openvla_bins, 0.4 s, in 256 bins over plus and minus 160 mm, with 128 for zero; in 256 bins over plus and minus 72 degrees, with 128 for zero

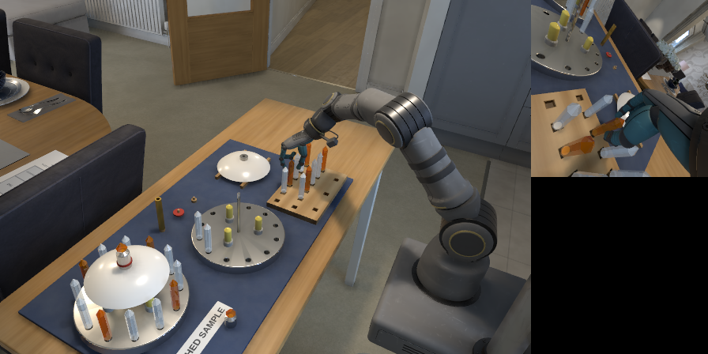R 75 -33 1225, -5 81 59, -100 -6 1, 16, tips 13 19 105, 13 59 105, 5 36 62. Base. Camera 1607, 4 -81 -59

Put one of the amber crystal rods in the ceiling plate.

128 128 128 128 128 128 24 127 133 128 128 124 128 128 128 128 128 128 128
